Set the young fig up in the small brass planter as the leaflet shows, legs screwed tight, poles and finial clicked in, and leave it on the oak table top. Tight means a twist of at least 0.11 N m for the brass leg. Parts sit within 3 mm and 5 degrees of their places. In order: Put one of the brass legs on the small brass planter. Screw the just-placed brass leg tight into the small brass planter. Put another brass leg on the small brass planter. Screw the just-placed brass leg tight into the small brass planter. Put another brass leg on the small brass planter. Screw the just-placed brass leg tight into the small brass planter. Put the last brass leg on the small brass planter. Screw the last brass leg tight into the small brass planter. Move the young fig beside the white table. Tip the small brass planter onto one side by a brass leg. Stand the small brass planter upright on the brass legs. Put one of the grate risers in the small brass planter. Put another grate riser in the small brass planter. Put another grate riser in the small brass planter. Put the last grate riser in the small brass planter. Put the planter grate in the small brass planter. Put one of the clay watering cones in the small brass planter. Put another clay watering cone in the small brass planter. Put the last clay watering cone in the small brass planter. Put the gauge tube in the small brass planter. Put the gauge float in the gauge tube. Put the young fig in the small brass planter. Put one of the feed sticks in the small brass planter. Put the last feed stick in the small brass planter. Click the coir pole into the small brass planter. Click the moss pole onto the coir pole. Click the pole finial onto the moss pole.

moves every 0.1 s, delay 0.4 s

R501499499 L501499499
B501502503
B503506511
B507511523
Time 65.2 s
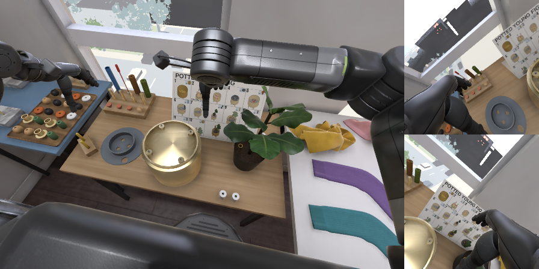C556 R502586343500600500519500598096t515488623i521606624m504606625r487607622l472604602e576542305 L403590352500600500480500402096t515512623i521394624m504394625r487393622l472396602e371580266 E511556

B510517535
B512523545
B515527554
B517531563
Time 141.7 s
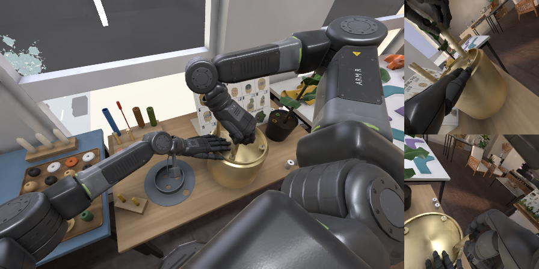C550 R525592331509599515585500447009t515535623i523559625m506560625r490543556l478542551e571532340 L502635337525596510410527466032t556396575i527355595m505344598r483354596l460377584e419581267 E462548

L499506498t499499500i500502503m500506507r500503503
R498503501498500500500 L499508498i500503503m500507507r500503504l501504504
R498507502496500501500 Lm500507507r500502503l501504505
R498509501 Li500503503m500507508r500503504l500503503
R499508500499503500500 Lt500500499r500503503l500502502
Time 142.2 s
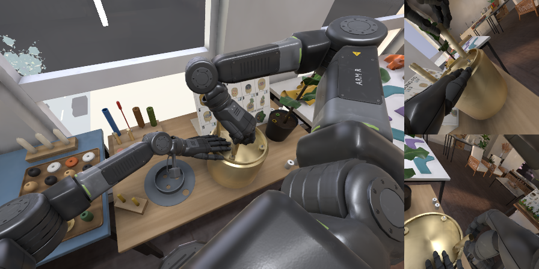C550 R525592331509599515585500447009t515535623i523559625m506560625r490543556l478542551e571532340 L502634337525596511410528466031t556396575i527356596m504345600r482355597l460375583e419581267 E462548

R499504500500513500500t502518494 L498509498m500507508
R499501500500525500500 Lm500508508l500502502
R500500500500540500500 Lt499499500m500508509
R500500501500552500500 Lm500509509
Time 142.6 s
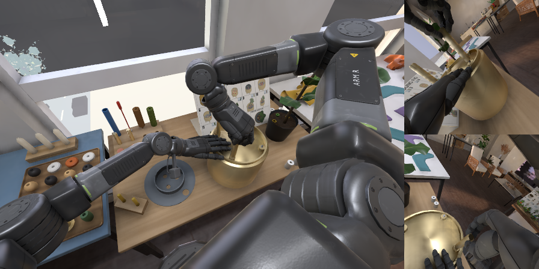C550 R524594332508599511585499447009t515535623i523559625m506560625r490543556l478542551e571533341 L502634337526596511410528467031t556396575i527356596m504345600r482355597l460376585e419582267 E462548

R500500501500558501500e532512483
R501500501500558501500 L498509498t499500501i501504504m500509510
R501500501500557500500i498490496m500491496 Lm500509510
R501500501500558500500 Lt500500501m500510510
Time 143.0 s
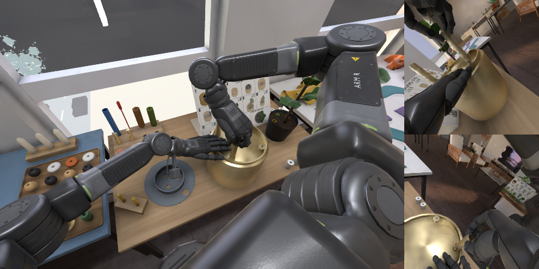C550 R524596332512599506554499416009t514535624i523559625m506559624r490543556l478542551e577537338 L502635337526596511410529467031t556396574i527356596m504345600r482355597l460377585e419582266 E462548

R501500500500558500500 Lt499500500m500510510
R501500500500559501500 Lt498499500m500510511
R502500499500558500500e539533449 Lt495498500i500504504m500510511r500503504
R501500499500558500500t504517494 Lm500511511
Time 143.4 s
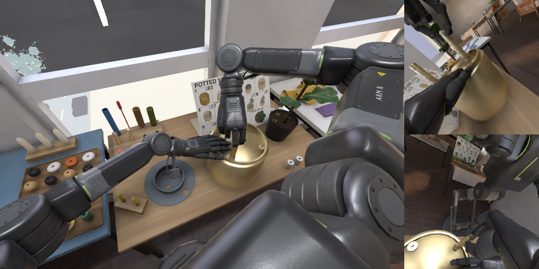C550 R525595332513599495475499403009t514535624i523559625m506560625r490543556l478542551e592544328 L502635337527596511410529467031t556396574i527356596m504345600r482355597l460377585e419582266 E462548

R501501499500558500500 Lt497499500i500504505m500510510
R501501499500556501500e522526446 Lt499500500m501511511r500502503
R501500498500545501500 Lt501500500
R500500498500532500500e508513471 Lt500500499r501501502l501501502
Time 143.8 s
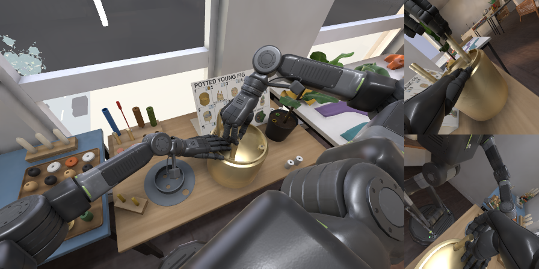C550 R525595332507599488416499445009t513535624i523559625m506560625r490543556l478542551e605552314 L502634337527596511410529466030t556396574i527357596m504345601r482355597l460377585e419582266 E462548

R499500499500518500500 Lt499500500i501504504r501502503
Lm501512512
Lr500502502l500501501
Lr500501501
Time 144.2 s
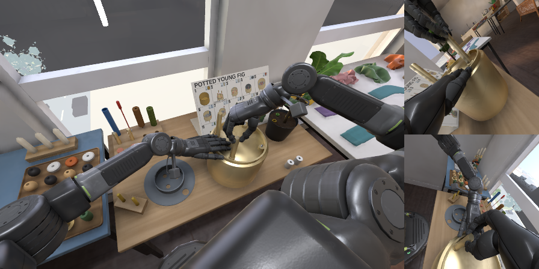C550 R525595332496599487402498518009t514535624i524559625m506560625r490543556l478542551e614562294 L502634337527596512410529466030t556396574i526356597m504346601r482355598l460377585e419582267 E462548

Lr500501500
R499500499500501499500t502508497i499495498m500495498 Ll500502502
R499500499500504499500t500499500i500501500m500501500 Lt499499500r500502502
R499501499501498498500 Ll501502503
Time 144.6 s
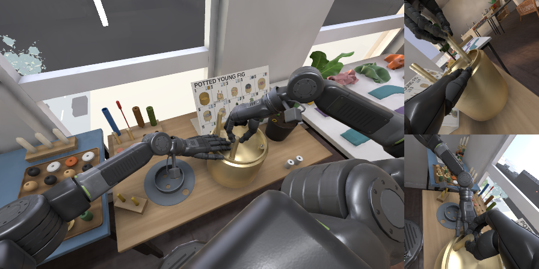C550 R525595332493599488406498533009t514535624i524559625m506560625r490543556l478542551e614564290 L502634337527596512410529466030t556397574i527357597m504346601r482355598l460377585e419582266 E462548

R499502499503485496500t500498500i500501500m500501500 Li500503504m500512512r500502503
R498502500505467493500t500498500i500502500m500502500 Lt499500500m500513512r500502502l500502502
R497502500506453490500t500497500i500503500m500503500e487481542 Lt501500500l500503503
R496502499508446488500t501494501i500506500m500505500r500498503l500499501 Lt499500500i501503503
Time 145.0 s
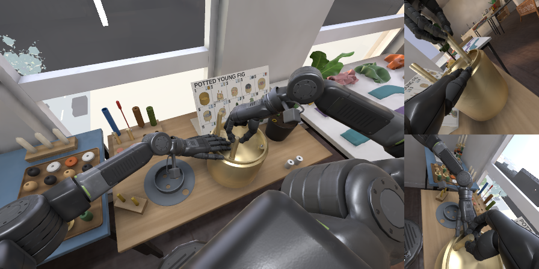C550 R525595332494599488407498536012t514534624i524561625m506561625r490543556l478542551e615564290 L502634337527596511411529466030t556396574i527357597m504346601r482355597l460377585e419582266 E462548

R496501499510444487500m500505500r500498507l500498505 Li501502502l500502502
R497501498511443488500t501496500i500503500m500502500l500499504 Lt498499500m501513513
R498500498510443490500r500500503l501499506 Li500503503
R499499498510444492500r500500502 Lr501502502l500501501
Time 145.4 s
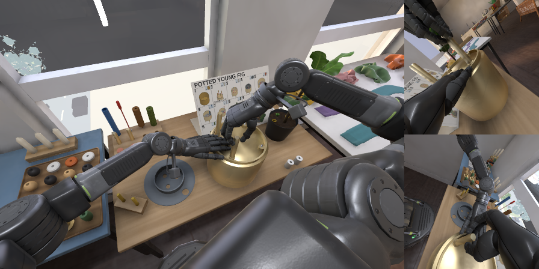C550 R525596332509600497402509485018t514531624i524564625m506565625r490543556l478542551e611559301 L502634337527596511410529466030t557396574i527357597m504346601r482356598l460378586e419582267 E462548

R500499499512444494500t500499500r500500502l501499503
R501500499510444497500l500500502 Lt499500500
R501500499507444499500r500500502l500500501e493493507 Lt499500500r501502503
R501499500504444500500
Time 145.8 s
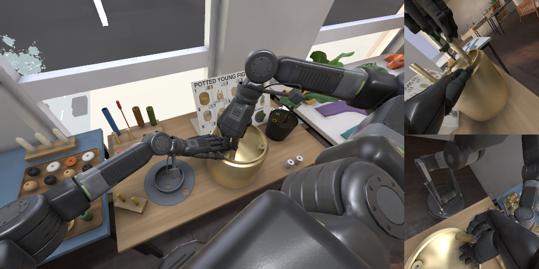C550 R525596332515595528454531417026t515526624i524568625m506568625r490541563l479539558e599547321 L502634337527596511410529466030t556396574i527357597m504346601r482356597l460378586e419582266 E462548

R501499501501444500500 Lt498499500m501514514
R501500501500444500500 Lr500502502
R501500502500444500500
R500500502500451500500
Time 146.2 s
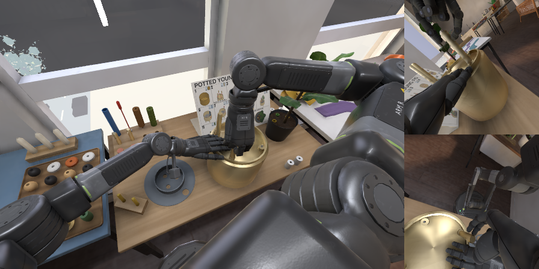C550 R525597332491591541519542411027t515526624i524568625m506568625r490541565l479539559e595546325 L502635337527596511410529466030t556396574i527357597m504346601r483355598l460378585e419583266 E462548

R499499501500462499500 Lt499500500
R499499500500476499500
Lt498500500
R499499501500498500500
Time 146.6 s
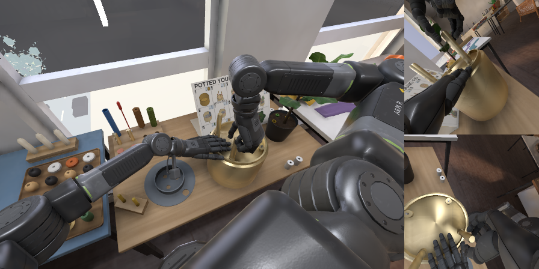C549 R524597332462590519580543458027t515526624i524568625m506568625r490541566l479539559e595546325 L502635337527596511410529466030t556396574i527357597m504346601r482355598l460378585e419583266 E462548

Lt498499500
hold
R499500500 Li501502503r500501502
Ri500501500
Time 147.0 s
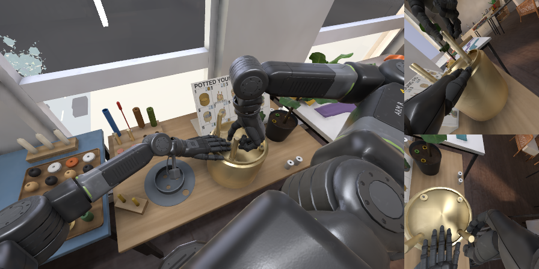C549 R524597332459591511588542477027t515526624i524568625m506568625r490541566l479539559e595546325 L502635337527596511410529466030t556396574i527357597m504346601r482355598l460378585e419583266 E462548

R499500500500498500500t500505500i500495500m500495500 Lr500501501l500500501
R499499500500495500500t500509500i500490500 Lt499500501i500503504
Rt500504500i500493500m500495500 Li500504504r500502502
R499499500500498500500t500503500i500501500m500495500 Li500505505m501514513r500501500l500501502
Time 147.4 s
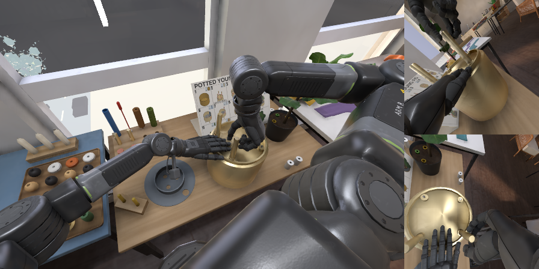C549 R524597332459591511588542476027t515526624i524568625m506568625r490541566l479539559e596546325 L502635337527596511410529466030t555396574i527356597m504346601r482355598l460378585e419583266 E462548

R498500500500506500500t500498500m500498500 Lt499500500i500502501
R498500500500517500500t502512497i498491498m500495498r500500499l500500499 Lt500500499l499501501
R497500500500532500500t503523492i498485496m500489495r500500497l500500497 Lt499499499i500500499m501513511r500499498
R497499499500545500500t503524491i498485495m499488494 Lr500499497l500502501
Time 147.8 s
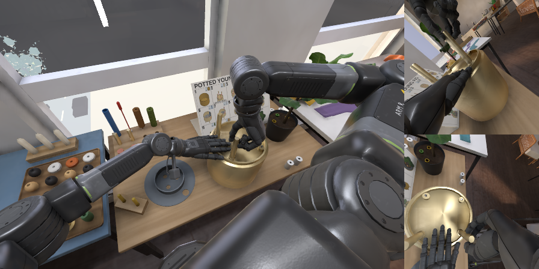C549 R524597332459591509589542481017t515531624i524564626m506563626r490541566l479539559e596546325 L502635337527595512411530466029t556396575i527358599m504347603r483357600l460377585e419583266 E462548

R497499499500554500500t504525489i497485495m499486493r500500497l501501497 L496510498t498499500i501500498m501512511r500499497l500501500
R497499500500556500500t505528488i497484494m499485492r500500497 Li501500498m501513511r500499496l500501501
R497499500500556501500t506529487l501501498 Lr500498495l500501500
R497499500501556501500r500500497l500500498 Li500501498r500497494l500501500
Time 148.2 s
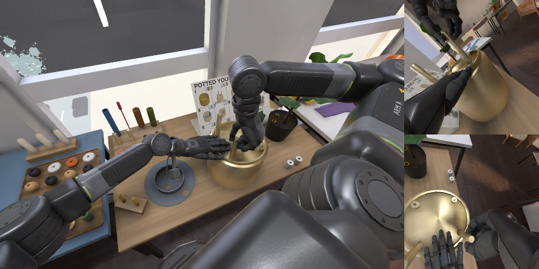C549 R524597332466591525573542446013t514534624i525561625m506562625r490541563l479539557e594546326 L502634337527595512411530466028t556396574i526358599m504348603r482357600l460377585e419583267 E462548

R498499500501556500500t506527488i496484494m501487494l500500498 Lm502511511r500499500l500501499
R498500501500556500500t506526489r500501497l500500498 Li500498497r500502504l499501499
R499500501501556500500 Li500499500r500502503l499502500
R500499501501556500500t506524490i496485494m500489495r499501498l500501498 L497510498i500499501l499501499
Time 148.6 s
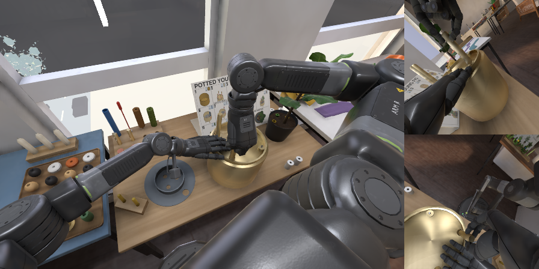C550 R524597332494591542512542410011t513535623i525561625m505561624r490541560l479540554e595546326 L502634337526596512410529467028t556396574i527358597m504348603r482355595l460377585e419582267 E462548

R500500501501556500500t506523490r499501499 Lr500499499l499500498
R500500501500557499500t506522491m500489496 Lt498500501l499500498
R501500501500556499500i496485495m500490496r500501499 Lm501512512l499499497
R501500501500555499500r500501499 Ll499499497
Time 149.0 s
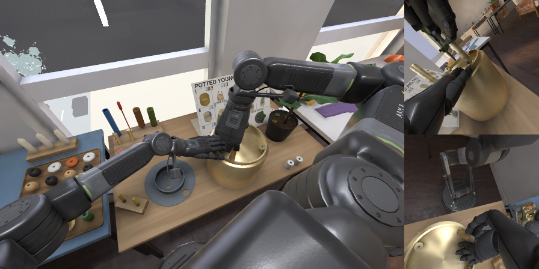C550 R524597332525591533444542428011t513535623i525561625m506561624r490542557l479541552e598547323 L502635337526596512410529467029t556396574i527357596m504347602r482356598l460376584e419582267 E462548

R501500500501555499500 Ll499499496
R501500500501556499500e507505491 Ll499499496e505496504
R502500500500556499500 Lm501513513l499499496
R502500499499556499500 Lm501514513l499499496
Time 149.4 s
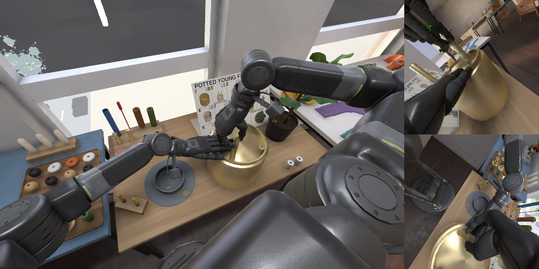C550 R525597332541591504410541490011t514535623i524562626m505561624r490543556l478541551e601548319 L502635337526596512410529467030t555396574i527356596m505346601r482355597l460375583e419582266 E462548

R502500499499556499500 Li499501502r500501501l498498495
R502500499499556499500t505521492i497484494m501491496 L498509498m501514514l498498495
R501500498499555499500 Ll499498494
R501500498499555499500 Li500502503m501515514l499498495
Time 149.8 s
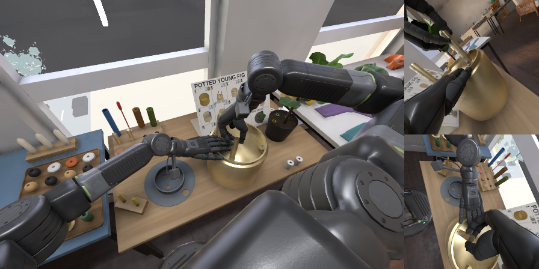C550 R525597332531591473430541558012t514535623i524562626m505561625r490543556l478541551e603549316 L502635337527596511410529467030t555396575i527356596m505346601r482355597l460374581e419582266 E462548

R501500497499549499500 Lt499500500i500503503m501515515r500501502l499498495
R500500497499538499500 L498509498i500504504m501516515l500499497
R499500498499524499500 Li499505505r500502502l501502503
Lt498499500i500501501r500501500l501503504
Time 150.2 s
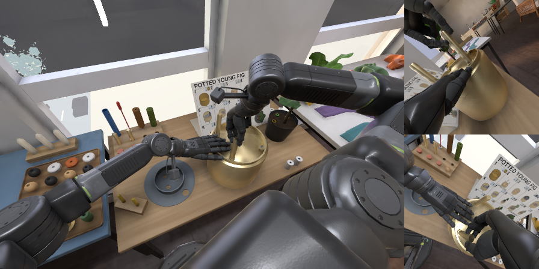C550 R525597332502591459492542591012t514535623i524562626m505561625r490543556l478541551e603549316 L502635337527596511410529466031t555396575i527355596m505345601r482354596l459373579e418583266 E462548

Li500501500
Li500500499r500501501l501502502
Lt499499500i500500499r500500501
R499499500500500500500 Li501500498m501514513r500499500
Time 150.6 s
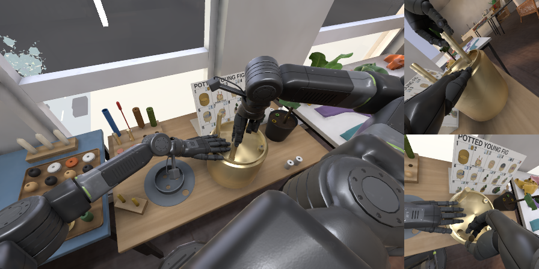C550 R525598332487591461527541587011t514535623i525562626m505561625r490543556l478541551e602548318 L502635337528595511411530466029t555396575i526357598m504347602r482356598l459375583e418583266 E462548

L497511498i501500498l500502501
Lt500500499i501500497l500501501
Ri496483493 Lt499499499i501499496l500502501
R499499500500500500500 Li500501498l500501500
Lt498499500m501513513l500502501
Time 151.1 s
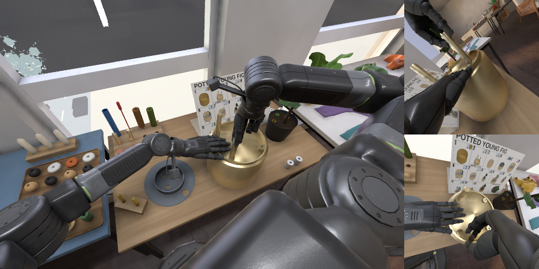C550 R525598332487591461527541587011t514535623i525562626m505561625r490543556l478541551e602548318 L502635337527596512411530467029t556396575i526357598m504347602r482355597l460376584e419583266 E462548

Li500501502l499501500
Lt500500501i500500502l499501500
Rt504519492i497484494m500493497 Lt498500501i500501503m501513512l499500498
R498500500499502500500t502509497i499493498m500497499 L497510498t497499501i500500501m501512512l499500498
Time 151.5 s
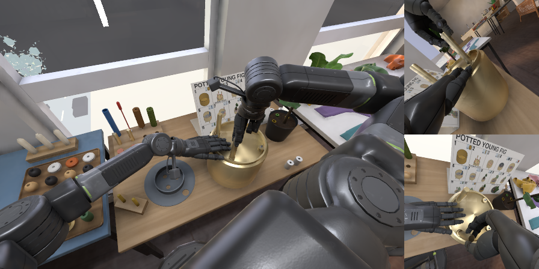C550 R525598332487592462527540588011t514535623i524562625m505561625r490543556l478541551e602548318 L502635337527596512410529467029t556396574i527357595m504347602r482355598l460376584e419582266 E462548

R498500499498505500500t500499500i500501500m500501500 Lt495499500i500501501l499499497
R498500499497497500500 Lt498499500i500500501m501513512l499499497
R497500499498483500500t500499500i499501500m500502500 Lt499500500l499499497
R496500499499467500500t500498500i499501500m500503500 Li500500501r500503503l499499496
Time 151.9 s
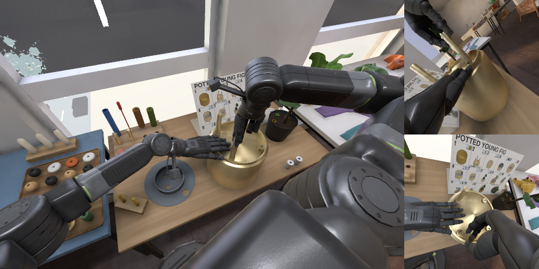C550 R525598332487592462527540587011t514535623i524562625m505561625r490543556l478541551e602548318 L502635337527596512410529467029t556396574i527357597m504347602r482355598l460376584e419582266 E462548

R496500499500453500500t500496500i500503500m500505500 Lm501514513l499499497
R496500499500446500500t501494501i500503500m501506501r500500503l500500503 Lr500502501l499499496
R496500499500444500500i500502499m501506501r500499504l500499503 Lt498499500r500499498l499499496
R497500499500444500500t501497501m502504501r500498507l501498506 Li500500499r500500499l499498495
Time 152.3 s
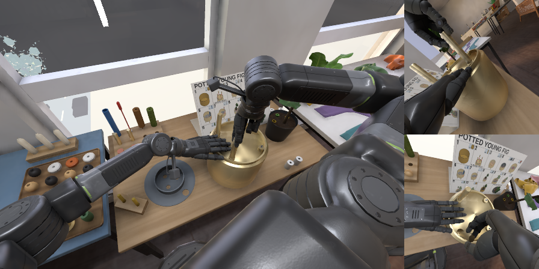C550 R525597331493591459516542589016t514533623i524566626m505562624r490543556l478541551e602548317 L502635337527596512410529467030t555396574i527356596m504346601r482355597l459375582e419582266 E462548

R498500499500444500500t500498500i500499500m501501500r500499504l500498504 Li500501500r500501500l500498495
R498500499500445500500m501498500r500501503l500500503 Li500500499r500500501l500498494
R498499499500445500500m500498500r500500502l500500502 Li500501501r500498499l500498494
R499499498500444500500r500500502 Lt499500500i500500499m502515514r500500501l500499497
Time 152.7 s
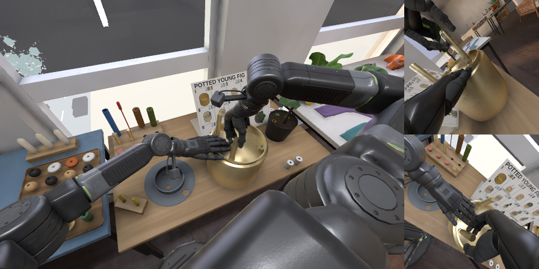C549 R525598331524591465450542575026t515527624i524569625m505569625r490542559l478541554e603548316 L502635337527596511410529467030t555396574i527356596m504346601r482355596l459374581e419583266 E462548

R499500498500445500500 Li500501500l500502502
R500500498500445500500r500499501l501500501 Lt499500501i500500499l500503504
R500500498499444500500r500499501 Lt498499501i500501500
R500499498499445500500r500499501 Lt498499500i500500498m501515514l500502503
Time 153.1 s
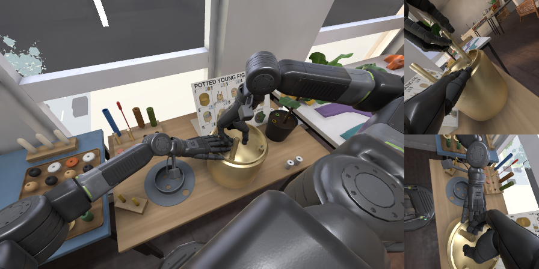C549 R525598332541591488413542525027t515526624i524568626m507568625r490542564l478540558e602548318 L502635337527596511410529466030t555396574i527356597m504346601r482354596l459373579e419583266 E462548

R501499499500444500500 Li500499497
R501499499500444500500 Lt499500500i500498495
R501500500500445500500 Lt500501500i500497494l500501501
R501500500500445500500e494497506 Lt499500500r500500499l500502502
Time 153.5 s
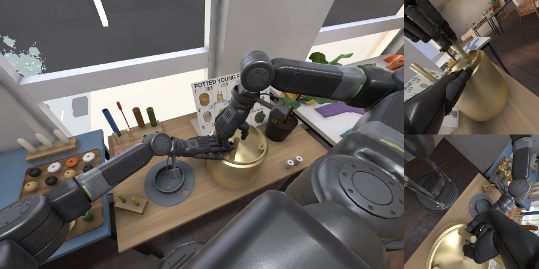C549 R525598332535591524426542448027t515526624i524568626m506568625r490540565l479539559e598547322 L502635337527596511410529467030t556396575i527357598m504347602r482355597l460375583e419582267 E462548

R502500500500444499500 Lt498499500i500501502r500501500l500503502
R502499501500444499500 L497510498t501500500i500501503m501515514l500503502
R501500501500444500500 Lt498499500i500502504l500502501
R500499501500445500500 Lt498499500l499502501
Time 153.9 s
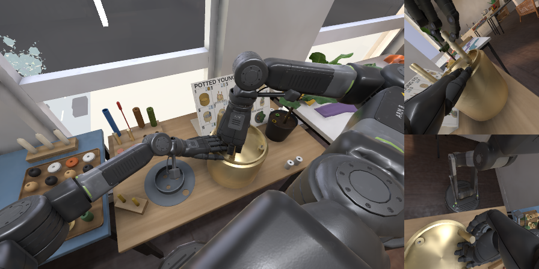C550 R525598332506591542486542410027t515526624i524568626m506568625r490540566l479539559e596547325 L502635337527596511410529467031t556397574i527355593m504346601r482355597l460375583e419582266 E462548

R500499502500445500500 Lm502514514l499501500
R500499502500453499500 Li500501501l499501500
R500500502500464499500 Lt500500499l499500498
R499500501500478500500 Lm502513513l499500498
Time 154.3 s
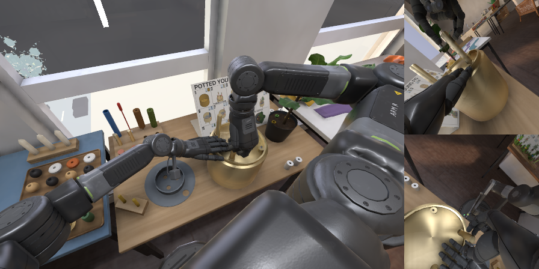C549 R524599332474590534555543428027t515526624i524568626m506568625r490540566l479539559e595548326 L502636337527596512410529467030t556396575i527355596m504347602r482356597l461376584e419583267 E462548

R499500500500491500500 Lt499500500l499499497
R499499500 Lt498499500m502513512l499499497
Lm502514513l499499496
Lm502513513l499499496
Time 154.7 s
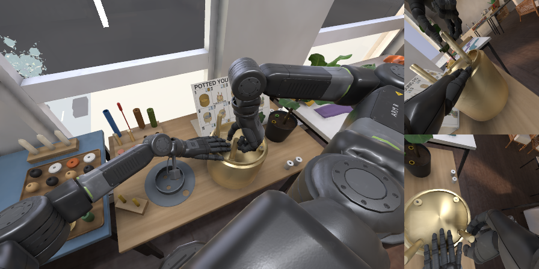C549 R524599332460591513587542473027t515526624i524568626m506568625r490540566l479539559e595548325 L502636337527596512410529467030t556396574i527356597m504347602r482356597l460376584e419583267 E462548

Lt499500501m501514513l499499496
Lr500499500l499499496
R498500501 Lm501515514l499498495
Lt500501500r500501501l499498495
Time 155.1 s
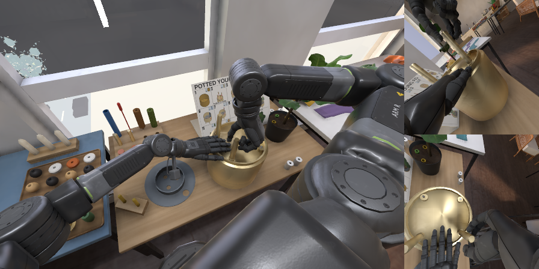C549 R524599332459591511588542476027t515526624i524568626m506568625r490540566l479539559e595548325 L502636337527596512410529467030t556396574i527356596m505346601r482355597l460375582e419583266 E462548

R498500500 Lt501501500i500502502m501516515l499498494
L498510499t499500500l499498495
Lt499499500l499498495
Lr500501502l500501502
R499499501500499500500t500503500i500495500m500496500 Lm501517515l501503504
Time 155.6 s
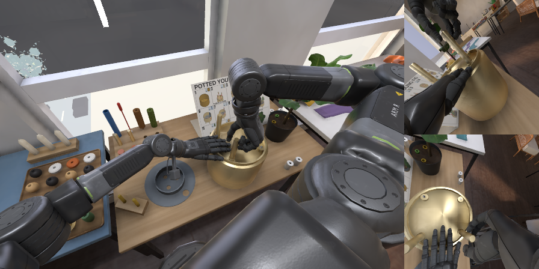C549 R524599332459591511587542476027t515526624i524568626m506568625r490540566l479539559e595548326 L502636337527596511410529466031t556396574i527356596m504346601r482355597l459373580e419583266 E462548

R499499501500496500500t500504500i500494500m500495500 Lt499500500i499502503
R499499501500495500500t500504500i500498500m500495500 L497509498t501500500m501517516
Rt500504500m500500499 Lt499500500m501517516r500501501l501503503
R498500500500502500500t500504500i499500499 Lm501518516l500502503
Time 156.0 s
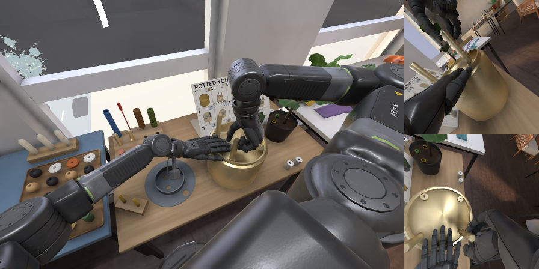C549 R524599332459591511588542476027t515526624i524568626m506568625r490540566l479539559e595548326 L502636337527596511411530466031t556396574i527356596m505346601r482354596l459373580e420584266 E462548

R498500500500512500500t500504500 Li500503503l500501501
R498500499500525500500t500499500i500498500m500499500 Lm501518517r501502502l500501501
R498499498500539500500t501507498i499493499m500495499r500500499l500500499 L497510498t499499500l500501502
R497499498500549500500t502517494i498489497m500490497r500500497l500500497 Ll500501502
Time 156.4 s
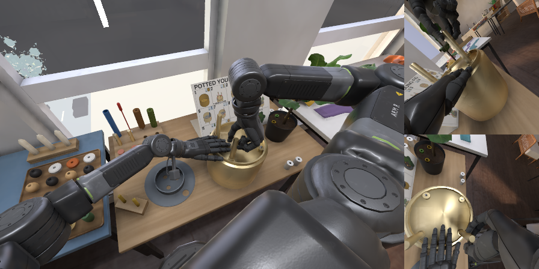C549 R524599332459591509588542480019t515531624i524566626m506566625r490540566l479539559e595548326 L502636337527596511411530466031t556396574i527356596m505346601r482354597l460377584e419583266 E462548

R497499498500553500500t503524490i498486495m499487495
R497499499500554500500t503524490i498486495m499487494r500500497l501500497
R496499499500554500500t502519492i498489496m500489495r500500497 L497511498t500500499l500502502
R496499500500554501500t502521491i498488496m500488495r500500497l501501498
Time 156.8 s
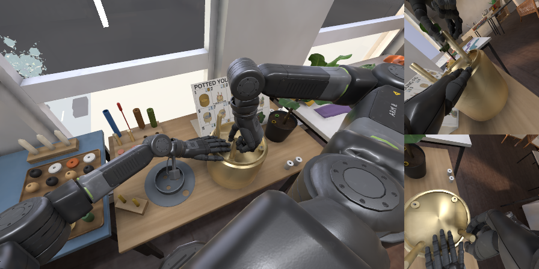C549 R524599332464591522577542453016t515534624i524565626m506566625r490540566l479539559e594548326 L502636337527596511411530466030t556396575i527356597m505346601r482355597l460376584e419583266 E462548

R497499500501554501500t502522491i498487496m500487495r500500497l500500498 L497510498t499499500m500518516
R497499500501554500500t502519492i498489496m500489495l500500498
R497499501501554500500t502518493m500489496r500501497l500500498 Lr500501501
R497499501501554500500l500501498
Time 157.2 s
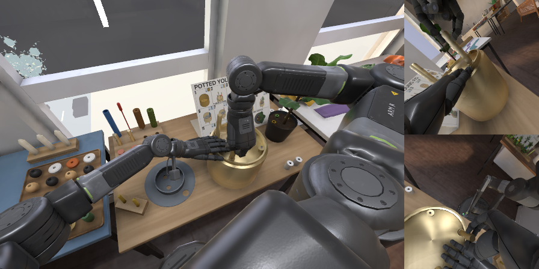C549 R524599332490591541523542412013t515536623i524563625m506565625r490540562l479539555e594549327 L502636337527595512411530466030t556396574i527357597m505346602r483355597l460376584e419583266 E462548

R498499501501553500500i497490497
R498499502500553500500
R498499502500554500500t502522491i498489496m500488495r499501499l500501499
R498499502500554499500t503525489i498486495m500487494 Lm501518516
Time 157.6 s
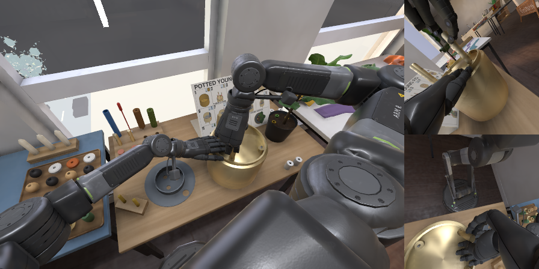C549 R524599332525591534446542427013t515535623i525562625m506565625r490540558l479540552e597548323 L502636337527595512411530466030t556396574i527357597m504346602r483355597l460377585e419583266 E462548

R499499502500553499500t502522491i498488496m500488495r500501499 Lt498499500
R499499501500554499500t503525489i497487495m499487494r500502499
R500499501500554499500t503526488m499486494e505500495
R500499501500554499500t503525489 Lt500500501
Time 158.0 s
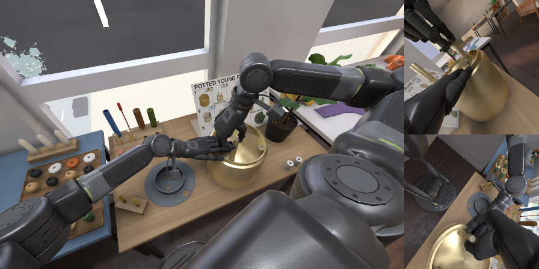C549 R524599332541591507410542485013t515535623i524562625m506565625r490541556l478541551e601547319 L502636337527595512411530467030t556396574i527357597m504346602r482355597l460377585e419583266 E462548

R500499501500554499500t504528487i497486495m500485493 Lt498500501
R501499501500554499500 Lt497499500
R501499501499554499500t505528487
R501500500499550499500 Lt499500500i499502502l500502501
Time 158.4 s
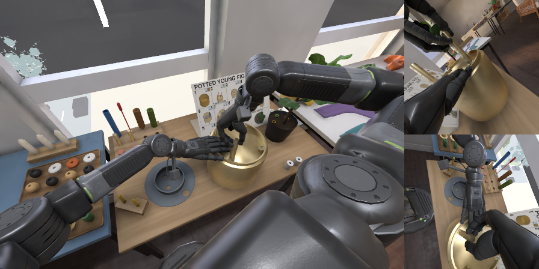C549 R524599332534591476425542552013t514535623i524562625m505565625r490543556l478542551e603546316 L502636337527595512411530466029t556396574i527357597m504346602r482355597l460377585e419583266 E462548

R500500500499540499500 Lt499500500
R500499500499528499500 Lm501519516l500501501
R499499500499515499500 Lt498499500l500501502
Rt504527488 Li500502503
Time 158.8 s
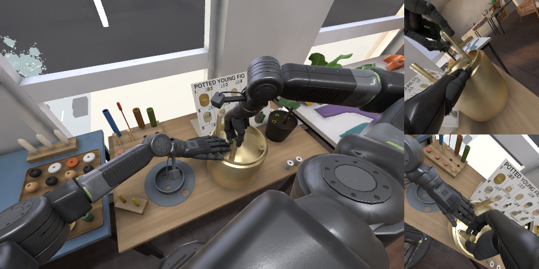C549 R524599332511591460475541588012t514536623i523562625m505565625r490543556l478542551e603546316 L502636337527595512411530466029t555396574i527357597m504346602r482355597l460377585e419583266 E462548

Rt503519492i499490496m501489495
Rt503518493i499490497 Lm501519517l500500501
Rt503517494i498491497m500490496 Li500501502
R498499500499502501500t501508497i499496499m500495498 Li500501501r500500501l500501501
